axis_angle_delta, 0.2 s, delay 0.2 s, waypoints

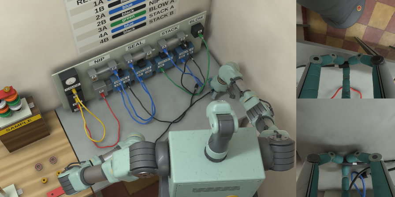R 613 -154 0, 17 13 -98, -7 99 12, 14, tips 0 -15 130, 13 4 131, -14 7 131. L 223 252 28, 0 1 -100, -93 36 0, 14, tips 0 15 130, 12 -5 131, -15 -7 131. Base. Camera -454 222 1761, 51 -2 -86, -5 -100 -1

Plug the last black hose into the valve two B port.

right position: -0.6 -0.2 0.4; gripper: 0.0; thumb: 0.0 0.1 -0.1; index: -0.7 0.0 -0.3; middle: 0.7 -0.3 -0.4
left position: -0.1 0.0 0.1; rotation: -0.06 -0.79 0.60 0.8; gripper: 0.0; thumb: 0.0 -0.2 -0.1; index: -1.0 -0.1 -0.6; middle: 1.4 0.6 -1.0
base: 0.0 0.0 0.0
